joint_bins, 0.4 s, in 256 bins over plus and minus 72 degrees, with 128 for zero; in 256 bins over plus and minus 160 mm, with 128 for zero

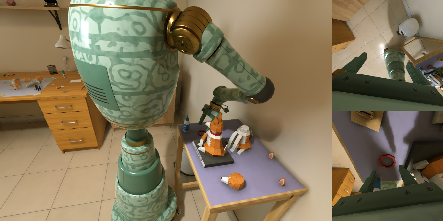R joints 38 50 -76 92 100 -85 92, 292 -255 52, -33 18 -93, -49 -87 0, 62. L joints 65 41 -50 103 136 -151 113, 454 242 365, 0 0 -100, 0 -100 0, 110. Torso joints 481. Base. Camera -434 -483 606, 70 48 -53, 58 -81 3

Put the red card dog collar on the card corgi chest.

124 122 128 116 124 134 119 140 128 128 128 128 128 128 128 255 128 128 128 128
